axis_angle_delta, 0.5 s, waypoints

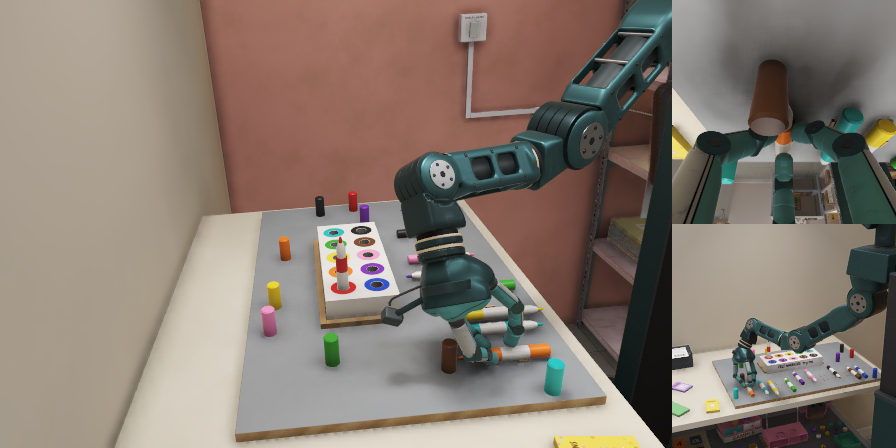R 555 161 39, -45 14 -88, -68 -70 23, 20, tips 0 -15 152, 13 8 154, -21 12 153. Camera 947 638 498, -32 -85 -41, -93 38 -6

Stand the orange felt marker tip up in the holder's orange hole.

position: 0.0 0.0 2.0; rotation: 0.01 -0.06 1.00 0.5; gripper: 0.6; thumb: 0.0 0.9 -0.5; index: -1.2 -0.7 -0.6; middle: 0.0 0.0 0.0
